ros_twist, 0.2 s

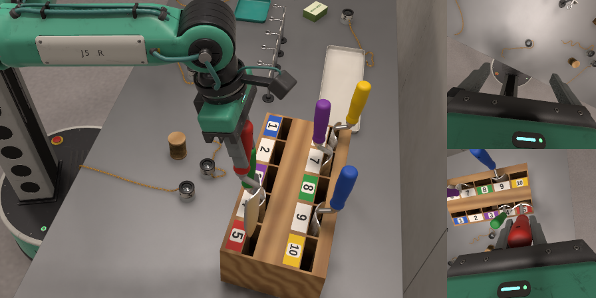R 538 -696 383, 23 -11 -97, -39 -92 1, 29. L 500 -30 409, 0 0 -100, 0 -100 0, 110. Camera 460 -1161 942, 7 65 -76, 99 -11 -1

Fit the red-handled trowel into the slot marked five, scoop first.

right_twist: {linear: {x: 0.001, y: 0.000, z: -0.013}, angular: {x: 0.00, y: 0.00, z: 0.00}}
right_gripper: {position: 0.000}
left_twist: {linear: {x: 0.000, y: 0.000, z: 0.000}, angular: {x: 0.00, y: 0.00, z: 0.00}}
left_gripper: {position: 0.110}
